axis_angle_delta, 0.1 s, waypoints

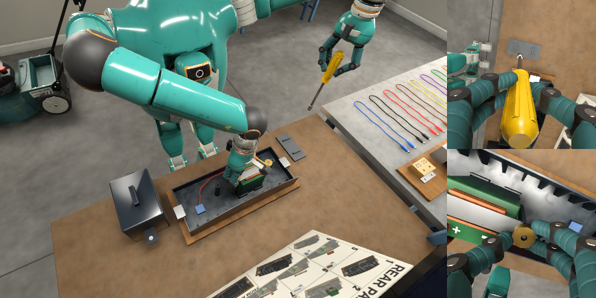R 475 -19 152, 1 -3 -100, 42 -91 3, 16, tips 0 -16 145, 12 18 147, -12 15 146. L 390 317 365, 0 0 -100, 99 16 0, 13, tips 0 16 145, 12 -12 145, -12 -16 146. Base. Camera 704 -228 742, -46 31 -83, 47 88 6

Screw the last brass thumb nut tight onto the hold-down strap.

right position: 0.1 0.2 0.0; rotation: -0.03 0.01 1.00 5.2; gripper: 1.7; thumb: 0.0 -0.1 0.0; index: 0.0 0.1 0.0; middle: 0.0 0.1 0.0
left position: 0.0 0.0 0.0; rotation: -0.58 -0.06 0.81 0.6; gripper: 0.0; thumb: 0.0 -1.9 -0.9; index: 0.0 1.0 -0.4; middle: 0.0 2.0 -0.9
base: 0.0 0.0 0.0
